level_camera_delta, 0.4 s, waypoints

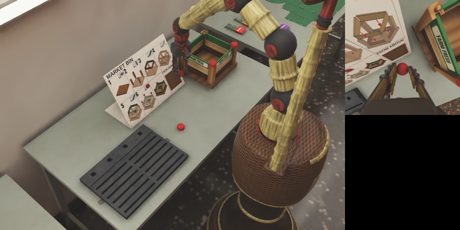R 38 1344 1501, -1 100 0, 91 0 42, 35. Base. Camera 2306, 0 75 67, 100 0 0

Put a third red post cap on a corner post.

R507435584500549500488 B500500500
